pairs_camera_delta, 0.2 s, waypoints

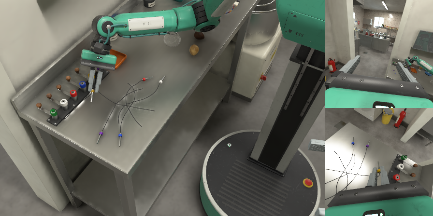R -233 -67 1134, -21 96 20, -94 -14 -31, 11. L 247 109 523, -98 -10 17, 18 -76 63, 110. Camera 1782, 0 -62 -78

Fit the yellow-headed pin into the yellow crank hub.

R: position x=-2 y=-10 z=+1 rotation rx=+5.5 ry=-7.5 rz=-2.3 grip=-11 | L: position x=+0 y=+0 z=+0
